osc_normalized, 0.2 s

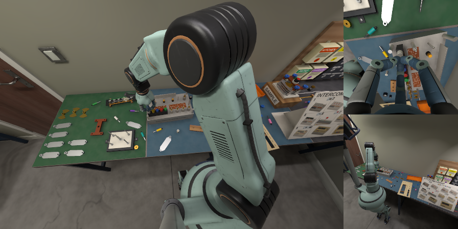R 412 307 146, -1 -1 -100, 79 -61 0, 0, tips 0 -8 146, 6 3 146, -6 3 146. Base. Head -5 60. Camera 35 204 713, 50 -4 -87, -9 -100 0

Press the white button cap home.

[-0.004, 0.008, -0.070, 0.000, 0.000, 0.000, 0.99, 0.000, 0.000, 0.000, 0.000, 0.000, 0.000, 0.000, 0.000, 0.000, 0.000, 0.000, 0.000, 0.000, 0.000]
